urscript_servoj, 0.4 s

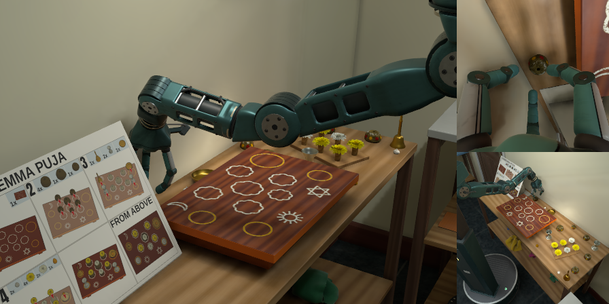R joints 26 57 42 -32 -75 -116, 626 -314 77, 12 2 -99, -7 100 1, 53, tips 0 -35 152, 30 17 153, -30 17 153. Torso joints 576. Base. Camera 572 1095 763, -9 -91 -40, -100 8 3
servoj([0.4481, 1.0034, 0.7400, -0.5526, -1.3109, -2.0211])
rq_move(163)
set_thumb([0.000, -0.035, 0.152])
set_index([0.030, 0.017, 0.153])
set_middle([-0.030, 0.017, 0.153])
set_torso([0.576])
set_base([0.000, 0.000, 0.0000])

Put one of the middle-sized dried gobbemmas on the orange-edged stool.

servoj([0.4484, 1.0066, 0.7621, -0.5483, -1.3327, -2.0359])
set_index([0.030, 0.018, 0.153])
set_middle([-0.030, 0.018, 0.153])
set_torso([0.534])
set_base([0.000, 0.000, -0.0002])
